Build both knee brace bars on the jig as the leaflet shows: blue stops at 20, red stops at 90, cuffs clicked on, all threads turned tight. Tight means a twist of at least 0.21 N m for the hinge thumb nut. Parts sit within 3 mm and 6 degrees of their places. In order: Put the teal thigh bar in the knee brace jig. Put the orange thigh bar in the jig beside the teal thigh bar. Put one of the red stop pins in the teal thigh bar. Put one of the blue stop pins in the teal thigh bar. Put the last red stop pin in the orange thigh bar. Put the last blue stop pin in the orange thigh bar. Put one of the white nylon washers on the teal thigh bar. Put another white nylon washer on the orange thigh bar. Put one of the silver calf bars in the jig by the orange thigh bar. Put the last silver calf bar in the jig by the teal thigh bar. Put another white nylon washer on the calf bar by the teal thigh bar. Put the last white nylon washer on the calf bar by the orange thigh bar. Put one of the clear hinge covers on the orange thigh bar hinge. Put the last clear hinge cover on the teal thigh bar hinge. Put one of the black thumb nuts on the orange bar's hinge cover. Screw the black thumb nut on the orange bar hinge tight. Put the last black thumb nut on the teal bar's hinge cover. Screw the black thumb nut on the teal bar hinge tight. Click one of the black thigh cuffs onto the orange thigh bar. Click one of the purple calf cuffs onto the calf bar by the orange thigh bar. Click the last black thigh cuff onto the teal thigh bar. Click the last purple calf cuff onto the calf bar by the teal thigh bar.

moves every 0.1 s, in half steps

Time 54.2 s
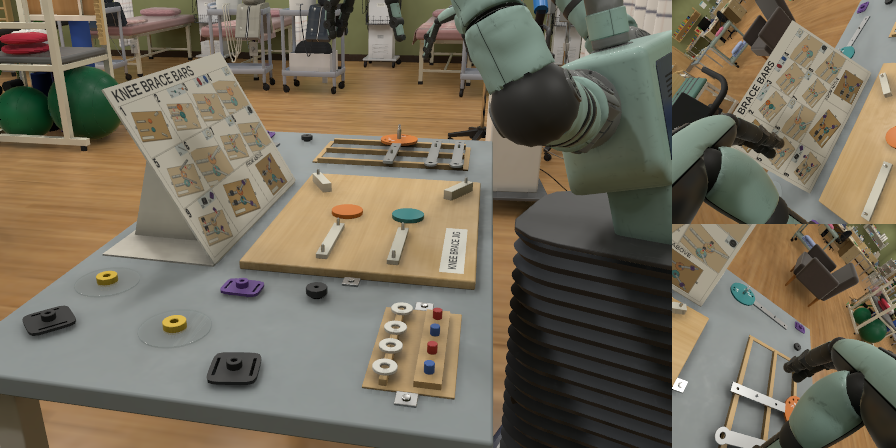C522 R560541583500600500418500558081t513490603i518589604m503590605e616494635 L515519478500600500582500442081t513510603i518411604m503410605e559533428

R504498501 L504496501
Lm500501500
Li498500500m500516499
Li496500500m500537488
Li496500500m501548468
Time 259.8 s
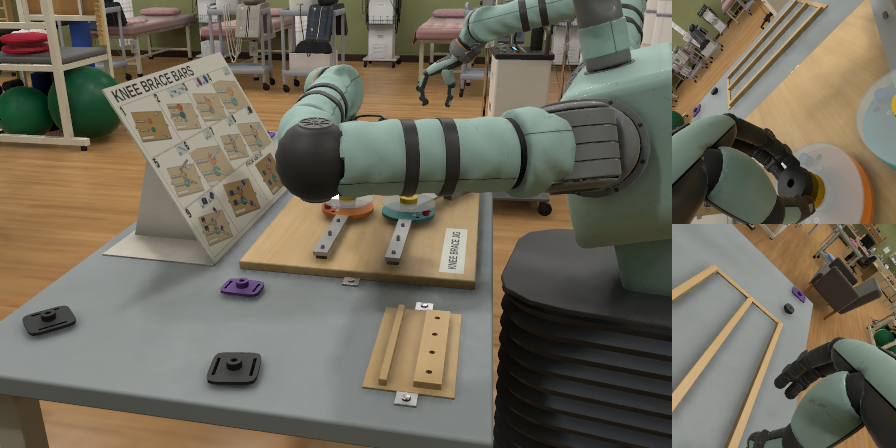C522 R563575640500600500409500541042t513512605i518567605m503567605e653515606 L509588524500600499482499402022t513478604i521443605m505443605e499549429

L501498498501598498500t499490498i499506499m500505499
L501496498501598498500t498492498i499505499
L501496498501594498500t499494499i499504499m500504499
L502498499502576499500t500498499i500501499m500502499
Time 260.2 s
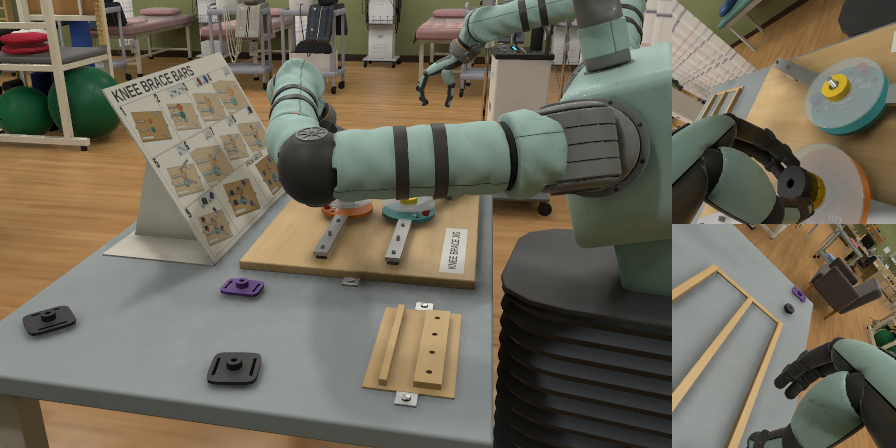C522 R563575640500600500409500541042t513512605i518567605m503567605e653515606 L508587524500600500422500438024t512479604i520443605m505443606e499554439

L502496499502550501500t501500500i500499500m500500499
L501496496500508500500t501500500i500498500m500499500
L501496496498468499500t500501500i500498500m500498500
L501496496498434501500t500502500i500497500m500497500
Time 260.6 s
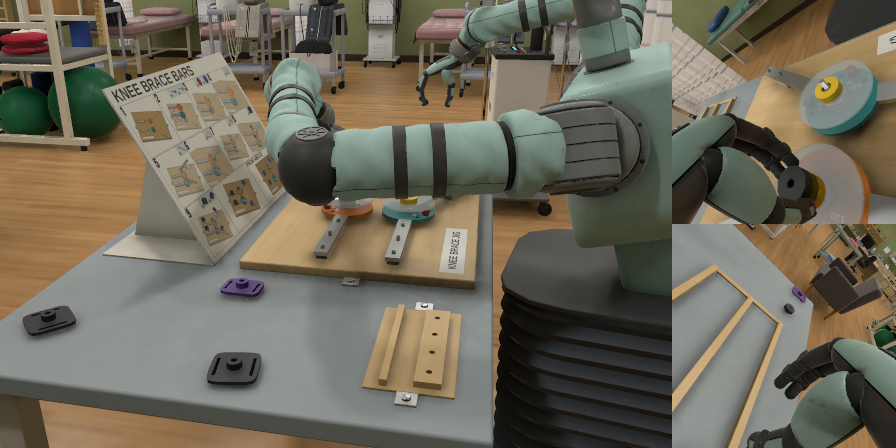C522 R563575640500600500409500541042t513512605i518567605m503567605e653515606 L508587524500600499425499434027t513481604i521441605m505441605e499554441

L501498498499412502500t500503500i500496500m500496500
L501498498502404501500i500497500m500497500
L503496497502402501500
L503496497502404501500e503470474
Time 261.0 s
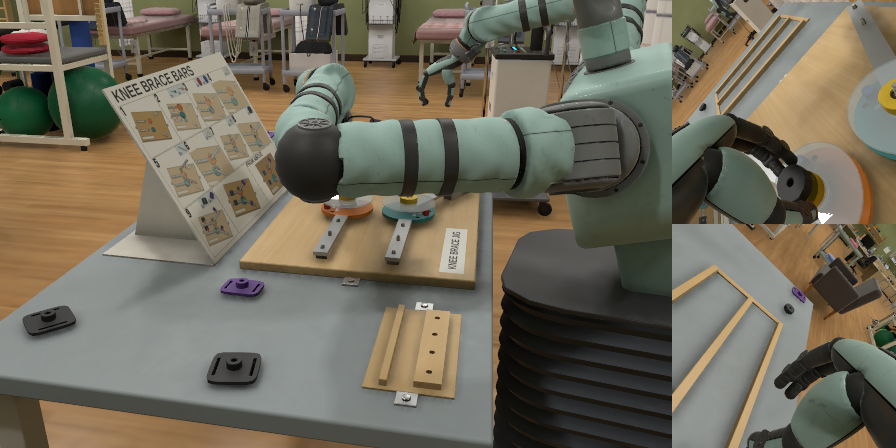C522 R563575640500600500409500541042t513512605i518567605m503567605e653515606 L508588524500600498479498402033t513483604i521438605m505438605e499549429

L502496499502404501500
L502498499502404501500
L502496499502402501500
L501496498500402500500
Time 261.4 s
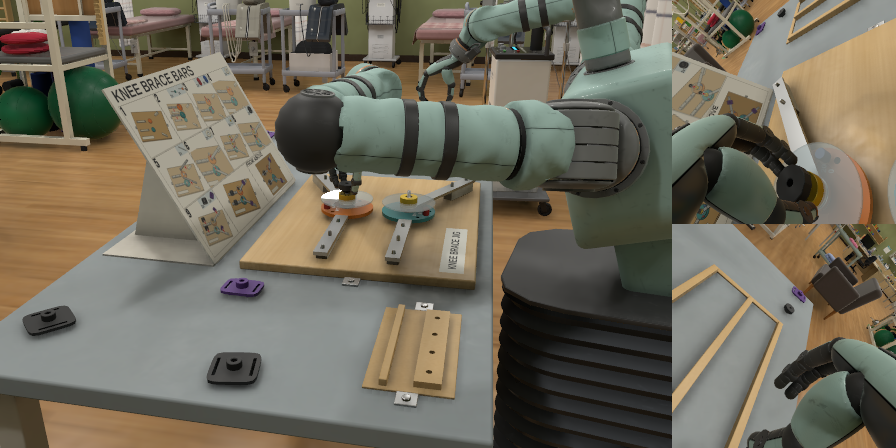C522 R563575640500600500409500541042t513512605i518567605m503567605e653515606 L509588524501600499559499419033t513483604i521437605m505438605e499541432

L501496498499404502500
L502496499499404502500
L502496499499406502500t500497500i499503500m500503500
L501496498497424503500t500494500i499505500m500505500
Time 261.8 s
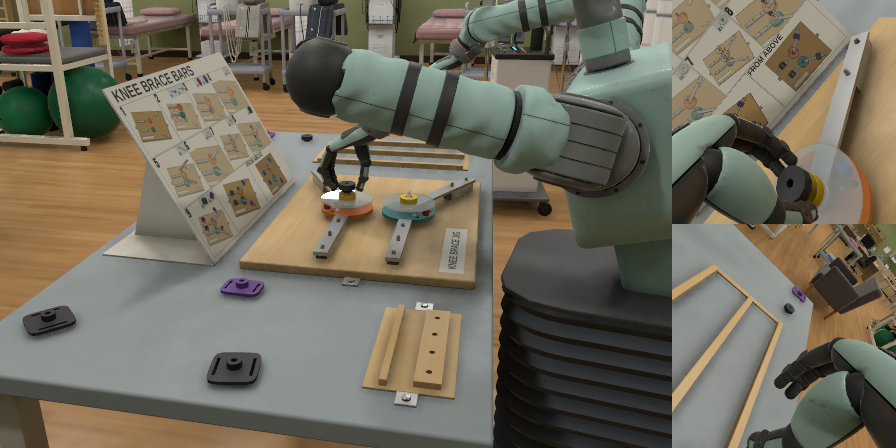C522 R563575640500600500409500541042t513512605i518567605m503567605e653515606 L509588524501600501597499477031t513482604i520439605m505439605e501529449

L501494498497450503500m500505500
L501494496499492502500t500499500i501500500m500501500
L501498496500532500500t500494498i500502499m500503498
L501498496499566498500t501485496i499506498m500507497
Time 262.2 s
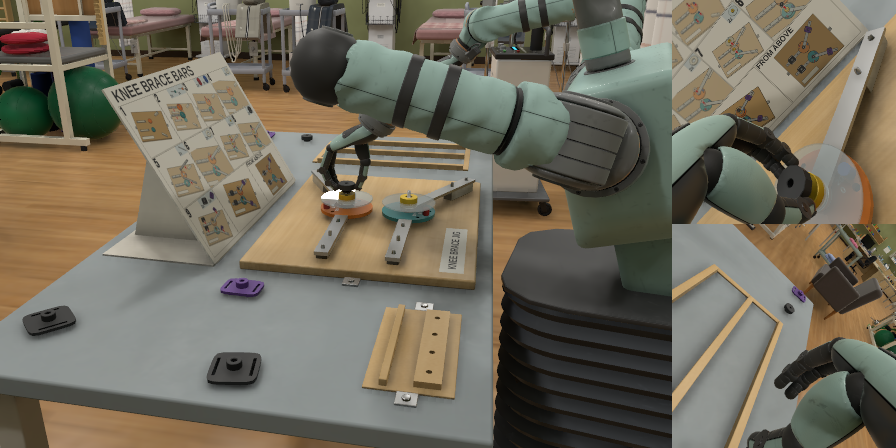C522 R563575640500600500409500541042t513512605i518567605m503567605e653515606 L509588524501600500596499473025t513479604i520441605m505442605e503526452

L501498496498588499500t501477492i498510497m499510496
L501498496502596501500t501479493
L501496496502598501500t501479493i499511498m500510497
L499496498500598500500i499512497
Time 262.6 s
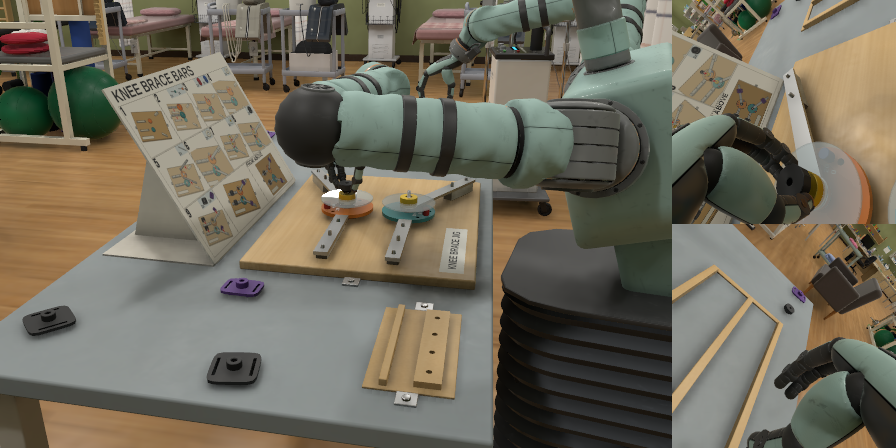C522 R563575640500600500409500541042t513512605i518567605m503567605e653515606 L509588524500600499561499421022t514477604i519441605m504442605e499540434

L501498498501598498500t500480493
L501498498502598499500t500480493i499511497
L499496498502598499500t499482495i499509498m500508497
L499496498502598499500t499484495i499508498
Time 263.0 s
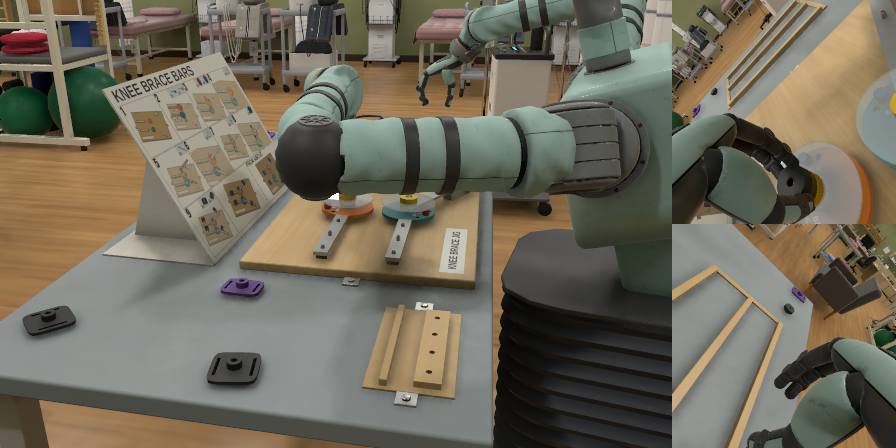C522 R563575640500600500409500541042t513512605i518567605m503567605e653515606 L508588524499600499482499402022t514477604i520442605m505443605e499548428

L500496500501596498500t498485496m500507498
L502496501501598498500t498487496i499507498m500506498
L502496499501594498500t498488497i499506499
L502496499501578498500t499489497m500505498
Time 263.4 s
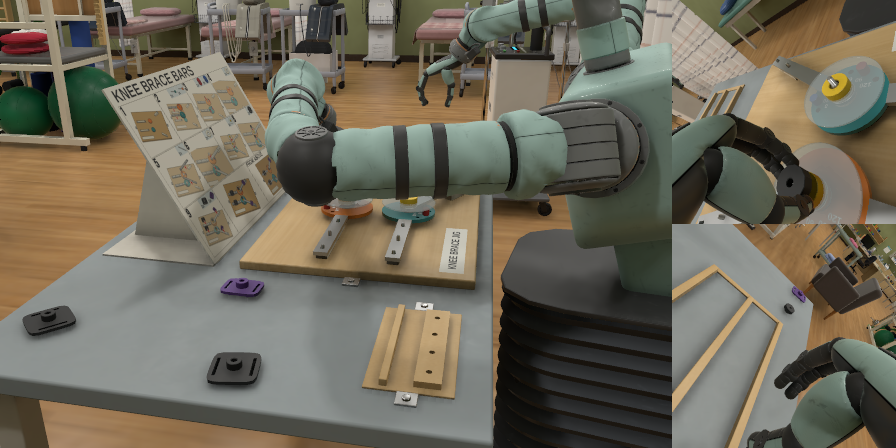C522 R563575640500600500409500541042t513512605i518567605m503567605e653515606 L508588524500600499422500437023t513478604i520442605m505442605e499553439

L502496499501556498500
L502496499500530500500
hold
Lt499492498i499504499m500504499
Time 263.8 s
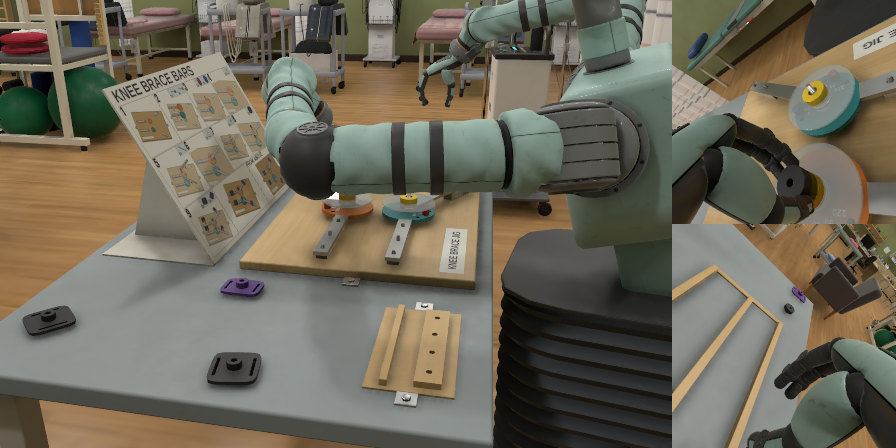C522 R563575640500600500409500541042t513512605i518567605m503567605e653515606 L508588524500600500411500454023t513478604i520442605m505442605e499554445

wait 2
Li499505499
Lt500496499i500502499m500502499
Lt500499500i501500500m500501500
L501496498500490500500t500501500i500499500m500499500
L501496496500470500500t500502500i500498500m500498500
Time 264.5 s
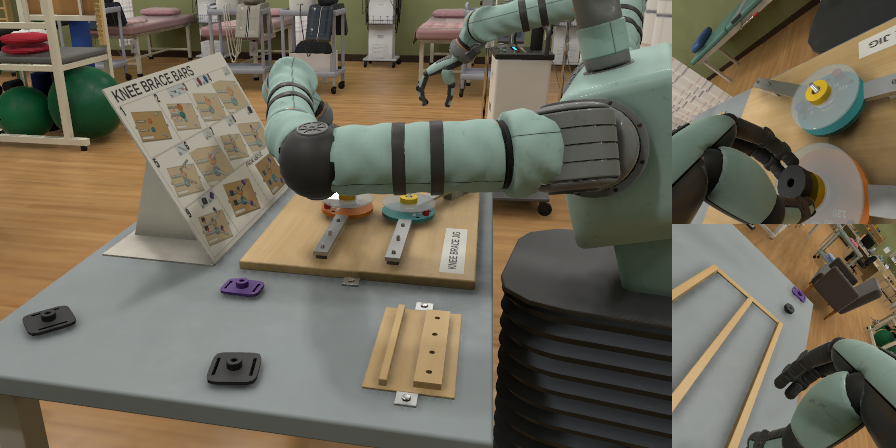C522 R563575640500600500409500541042t513512605i518567605m503567605e653515606 L508587524500600499415500448027t513480604i521440605m505441605e499553444

L501498496500446500500t500502500i499498500m500497500
L501498496500422500500t500502500i500497500m500497500
L501496496502408501500t500502500i500499500
L501496496502404501500t500502500i500499500m500499500
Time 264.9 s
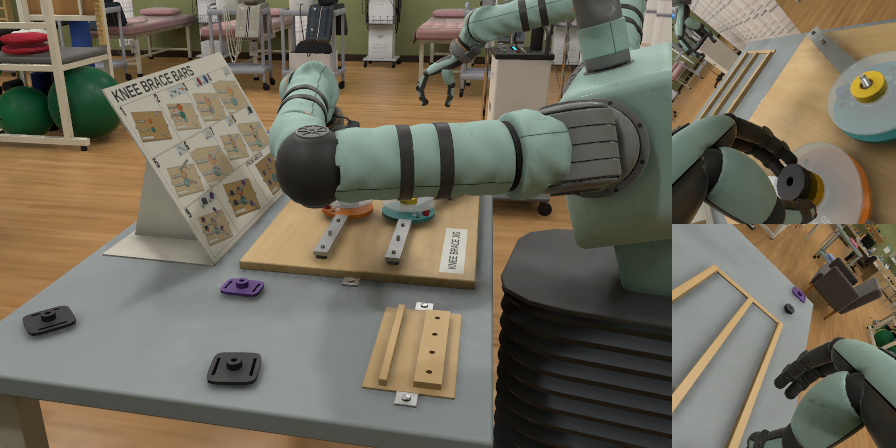C522 R563575640500600500409500541042t513512605i518567605m503567605e653515606 L508588524500600499461499408031t513482604i520438605m505438605e499552433

L502496499502404501500t500502500
L502496499502404501500e504466485
L502496499500404500500
L502496499500404500500
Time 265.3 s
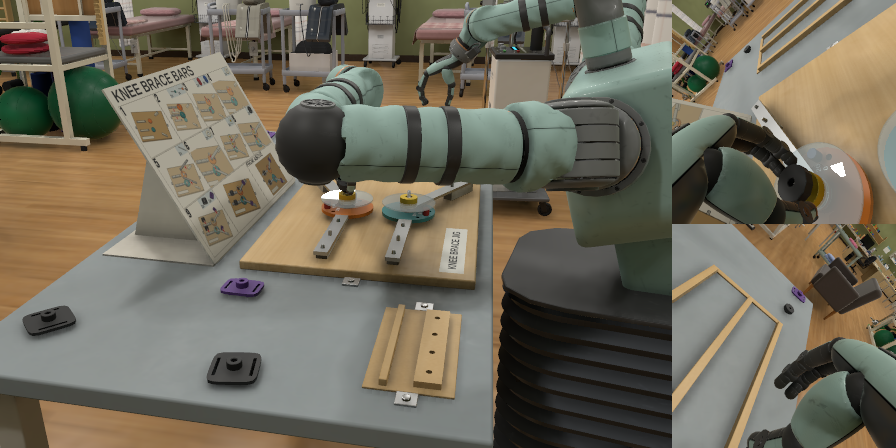C522 R563575640500600500409500541042t513512605i518567605m503567605e653515606 L509588524501600499533498406033t513483604i520438605m505438605e500543429

L501498498499402502500
L501496498499402502500
L502496499499402502500
L501496498499404504500
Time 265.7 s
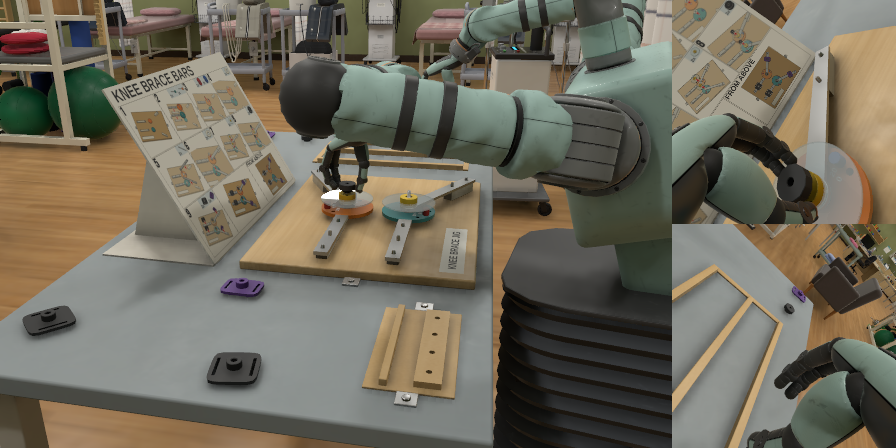C522 R563575640500600500409500541042t513512605i518567605m503567605e653515606 L509588524502600500589498453033t513483604i520438605m505438605e500533442

L501494498499414504500t500495500i500505500m500505500
L501494498497434503500
Lt500495500i500505500m500505500
L501496496499512502500i500501500m500501500
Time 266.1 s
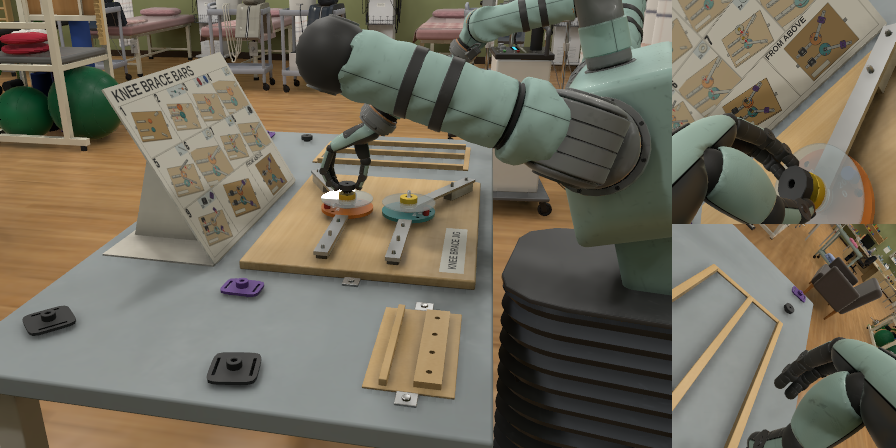C522 R563575640500600500409500541042t513512605i518567605m503567605e653515606 L509587524500600500599500488026t512480605i520442605m505442606e504523455

L501498496500552500500t501489497i499504499m500504498
L501498496500580500500t502481494i499508497m500508496
L501498496500592500500t501480493i499509497m500509496
L499496498500596500500t501481494i499511497m500510497
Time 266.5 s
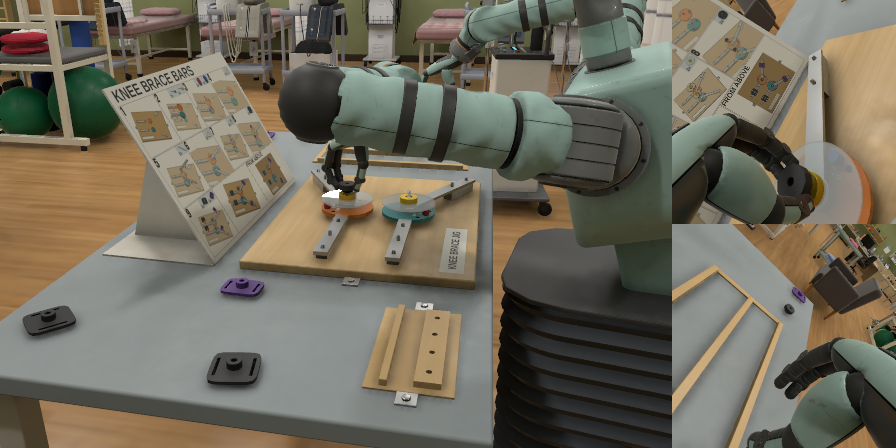C522 R563575640500600500409500541042t513512605i518567605m503567605e653515606 L509588524501600499574499433022t514477604i520442605m505443605e500535441

L499496498502598501500t501480493m499511496
L501496498502598499500t501479493i498512497
L501496498501598498500t500480494i498510498m500510497
L499496498502598499500t500482495m500509497
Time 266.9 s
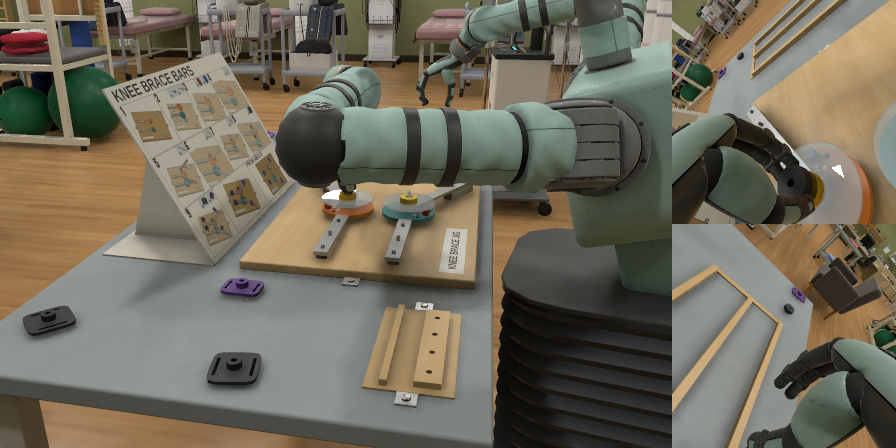C522 R563575640500600500409500541042t513512605i518567605m503567605e653515606 L509588524500600498509498400022t514478604i520443605m505443605e500544429

L499496498502598499500t500484495i499508498m500507498
L501496498502596499500t499487496i499507498m500506498
L500496500501598498500t499490498i499505499m500505499
L500496500500598500500t498492498m501504499
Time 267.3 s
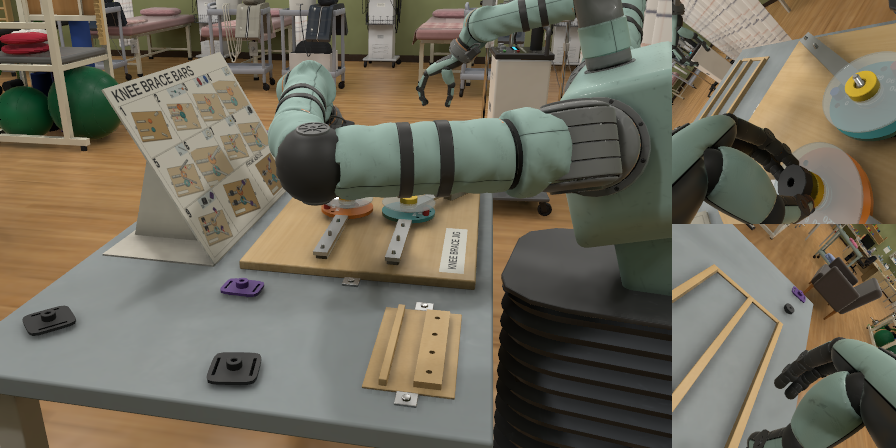C522 R563575640500600500409500541042t513512605i518567605m503567605e653515606 L508588524500600499439499421023t513478604i520442605m505443605e499551434

L502496499502586499500t499496499i500502499m500502499
L502496499501568498500t500499500i500501500m500501500
L502496499500532500500t501500500i500499500m499500500
L502496499500488500500t501501500i500498500m500499500
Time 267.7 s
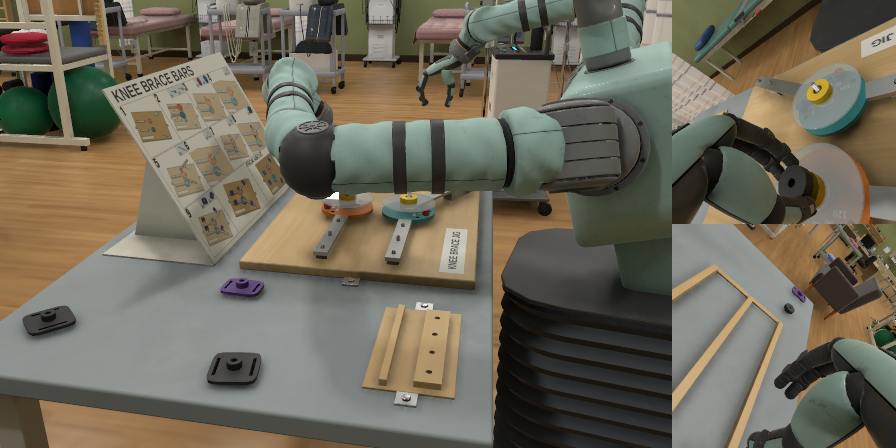C522 R563575640500600500409500541042t513512605i518567605m503567605e653515606 L508587524500600500415500447026t514480605i520441605m504442606e499553444

L501498496500450500500t500501500i500498500m500498500
L501498496499420502500t500502500i500497500m500497500
L501496496499406502500t500503500i500497500m500497500
L503496497500404500500i500499500
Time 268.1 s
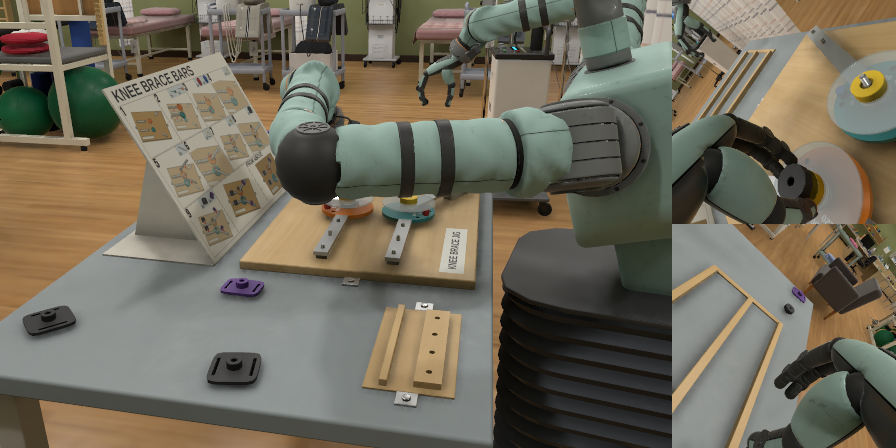C522 R563575640500600500409500541042t513512605i518567605m503567605e653515606 L508588524500600498461498408031t514482605i520438605m505439606e499551433

L502496499502404501500
L502496499502404501500t499501500e502466484
L502496499502402501500
L501496498502402501500m501500500
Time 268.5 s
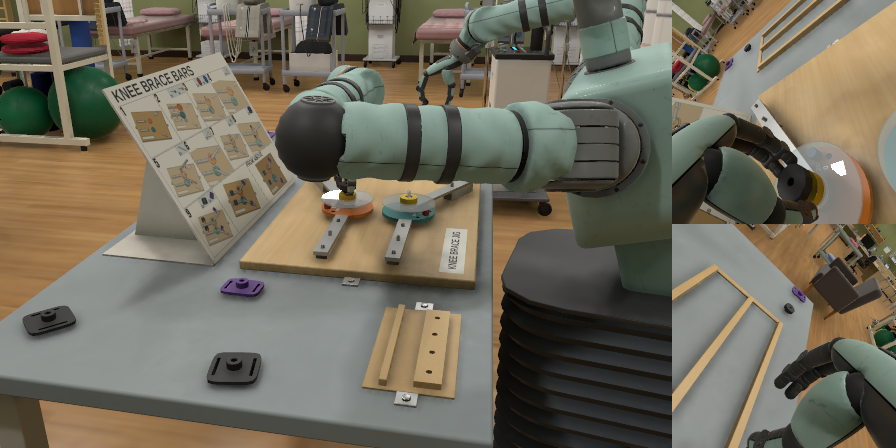C522 R563575640500600500409500541042t513512605i518567605m503567605e653515606 L509588524501600499534499406032t513483605i520438605m505438606e500542429

L502496499502404501500
L502496499499404502500
L502496501499402502500
L501496498499402502500
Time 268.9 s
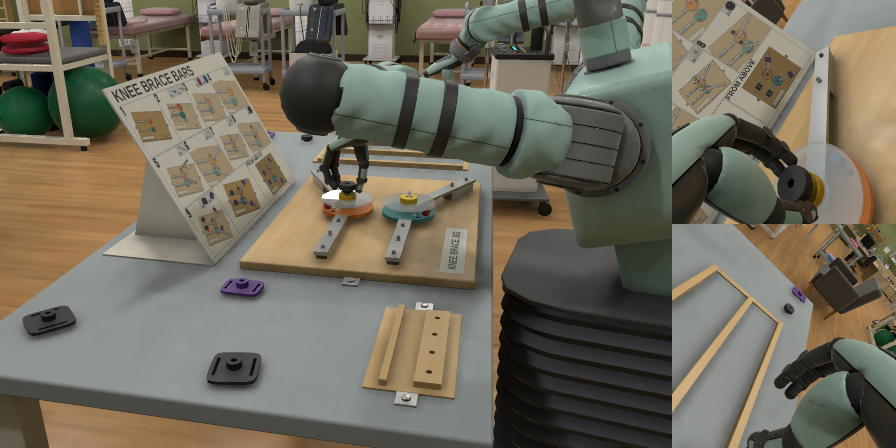C522 R563575640500600500409500541042t513512605i518567605m503567605e653515606 L509588524502600500589499454032t513483605i520438605m506438606e500533442

L501494498499414504500t500495500i500505500m500506500
L501494498497434503500
Lt500497500i500503500m500503500
L501496496500512500500t501494498i499502499m500502498
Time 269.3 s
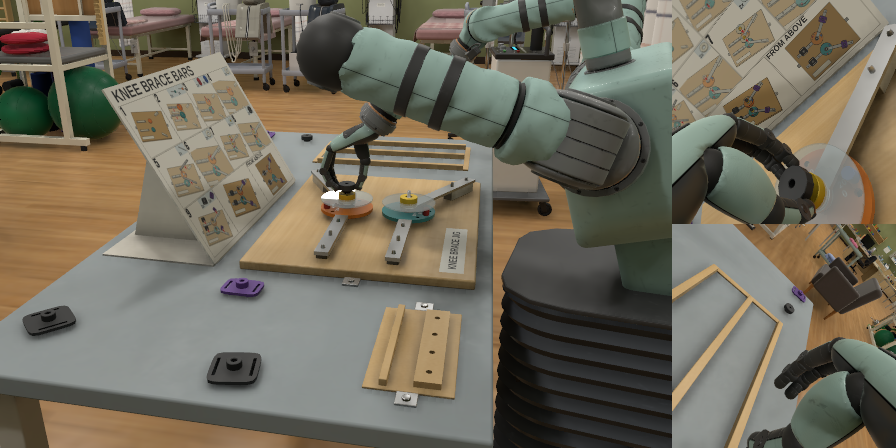C522 R563575640500600500409500541042t513512605i518567605m503567605e653515606 L509587524500600500599500488026t512481605i520442606m506442606e504523455

L501498496500552500500t502485496i499505498m499506497
L501498496500580500500t502480494i499508498m499509496
L501496496500592500500t501480494i499510498
L501496498500596500500t501480494m500509497
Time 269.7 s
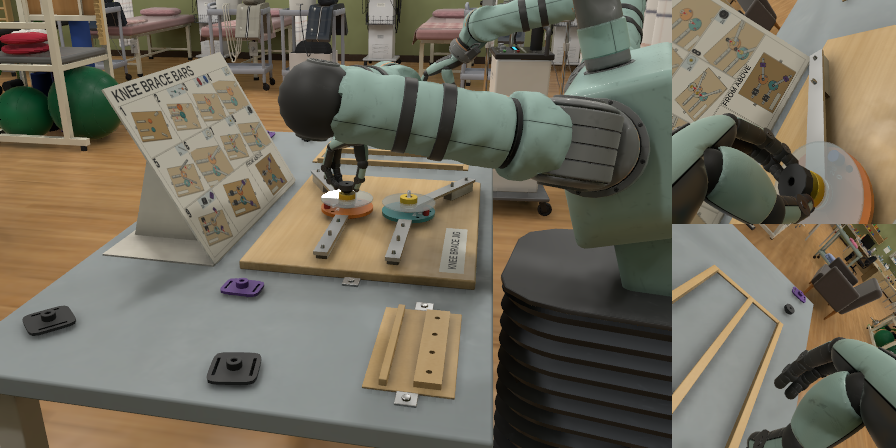C522 R563575640500600500409500541042t513512605i518567605m503567605e653515606 L509588524500600499575499434023t514477604i520442605m505443605e500534441

L501496498500598500500t501479493i499513497m500511497
L501496498502598499500
L501498498502596499500t500481494i499511497m500509497
L501498498502598499500t500484495i499508498m500507497
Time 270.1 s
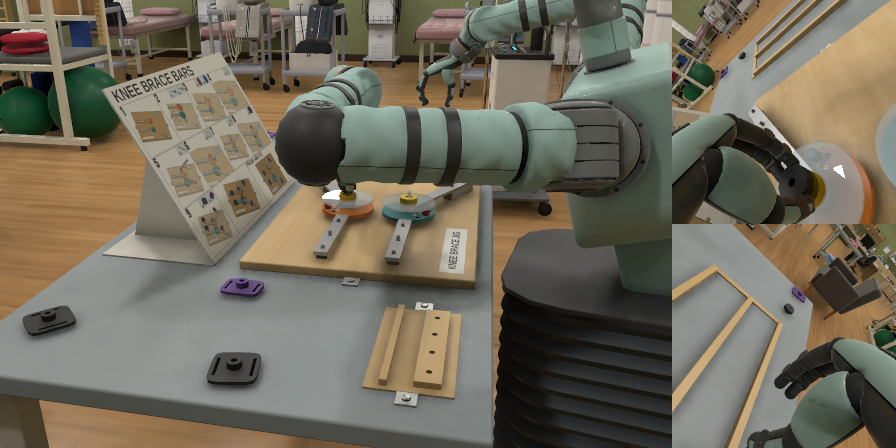C522 R563575640500600500409500541042t513512605i518567605m503567605e653515606 L509588524499600499510499400022t513478604i520442605m505444605e499543428

L501496498501598498500t499487496i499507498m500505498
L501496498501596498500t499490498i499505499m500504499
L501496498501598498500t499492498i499505499m500504499
L501496498501598498500
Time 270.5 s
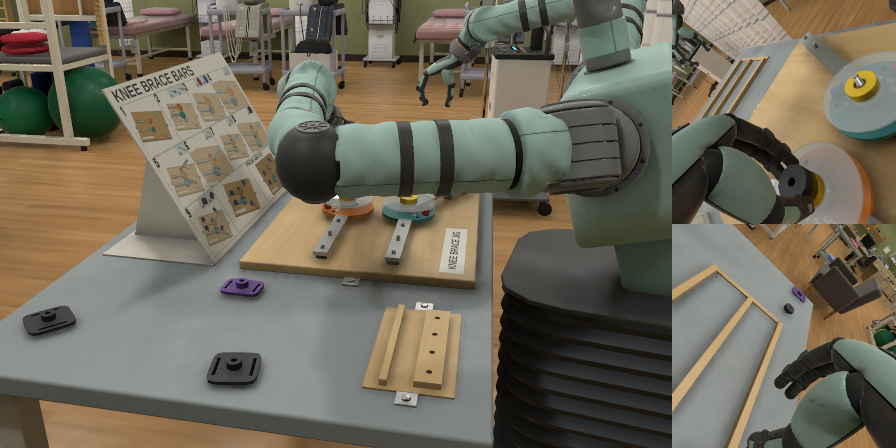C522 R563575640500600500409500541042t513512605i518567605m503567605e653515606 L508587524500600499439499421024t513478604i520441605m505442606e499551433

L502496499501586498500
L502496499501566498500t499493498
L502496499500542500500t499492498
Lt499493498
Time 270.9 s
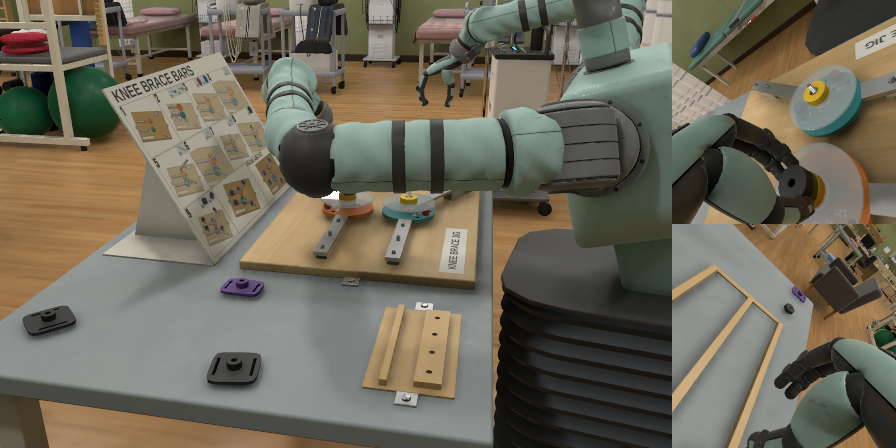C522 R563575640500600500409500541042t513512605i518567605m503567605e653515606 L509587524500600500411500454024t513479604i520442605m505443605e499553444

Lm500504499
L501496496500500500500
hold
Lt500491498m500504498
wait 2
Lt500490498
Li499506499m500505499
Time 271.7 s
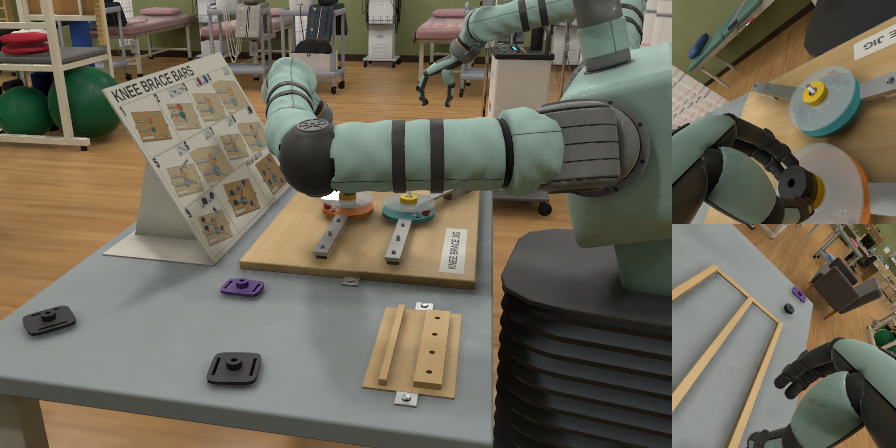C522 R563575640500600500409500541042t513512605i518567605m503567605e653515606 L509587524500600500411500454024t512479604i520442605m505443605e499553445

Li499506498
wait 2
Lt500495499i500503500m500502499
L501496496500498500500t500499500i500500501m500499500
L501496496500480500500t500501500i500499500
L503496497500458500500t500502500i500498500m500498500
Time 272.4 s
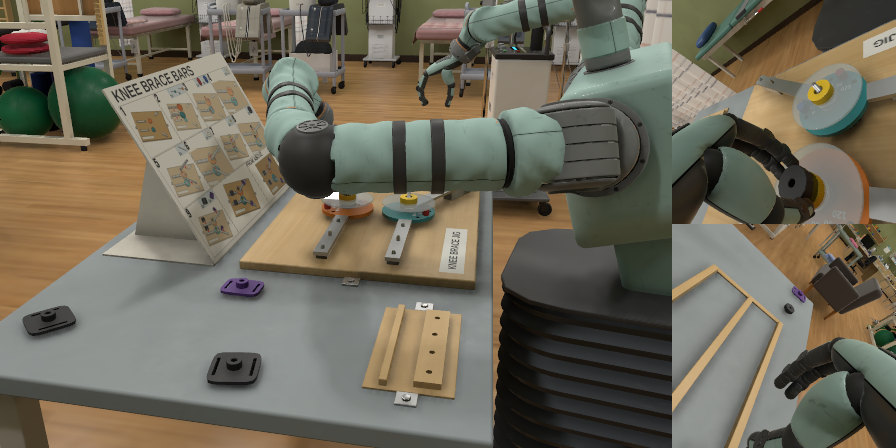C522 R563575640500600500409500541042t513512605i518567605m503567605e653515606 L509587524500600499417500444026t512480605i520441606m505441606e499553443

L501496496499434502500t500502500i500498500m500498500
L501498496499412502500t501502500i500497500m500497500
L501498496502404501500t500503500
L501496496502404501500t500502500m500498500
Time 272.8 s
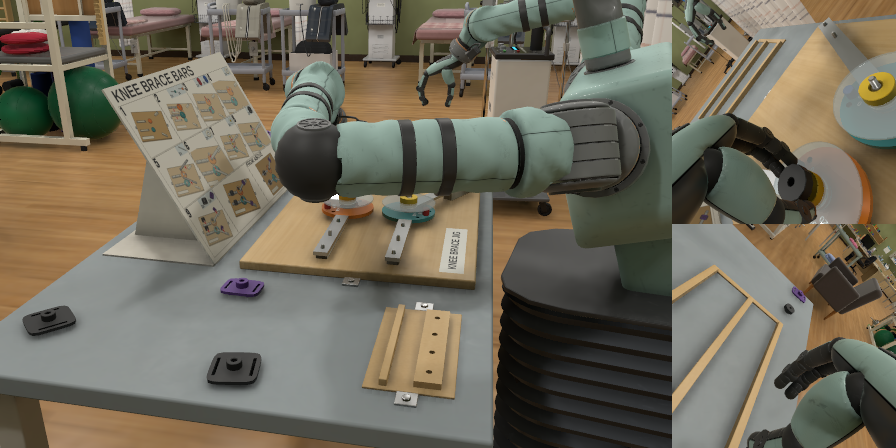C522 R563575640500600500409500541042t513512605i518567605m503567605e653515606 L508587523500600499469499405032t512482604i520438606m505438606e499549431

L502496499502404501500
L502496499502404501500
L502496499502404501500
L502496499500402500500t501500500
